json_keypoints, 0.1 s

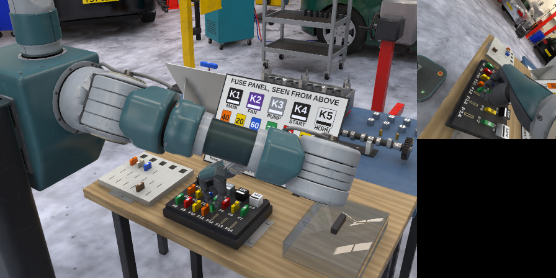R 364 -129 943, 0 1 -100, 1 100 1, 0, tips 15 37 124, 16 56 126, 7 45 63, -10 43 56, -22 42 51. Base. Camera -364 -674 1610, 70 53 -47, 59 -81 -4
{"arm": {"points": [363.4, -130.4, 1062.8, 363.4, -139.1, 942.7, 363.7, -119.1, 942.9], "thumb": [15.1, 36.7, 124.1], "index": [16.2, 55.6, 125.8], "middle": [6.8, 44.8, 62.6], "ring": [-10.0, 43.3, 55.7], "little": [-22.0, 41.6, 50.7]}, "base": [0.0, 0.0, 0.000]}

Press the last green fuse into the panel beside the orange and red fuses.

{"arm": {"points": [364.0, -130.1, 1063.2, 364.0, -138.7, 943.1, 364.2, -118.7, 943.3], "thumb": [16.2, 46.8, 120.9], "index": [18.1, 44.1, 121.7], "ring": [-10.2, 43.5, 55.6], "little": [-21.7, 41.6, 50.7]}, "base": [0.0, -0.1, 0.000]}
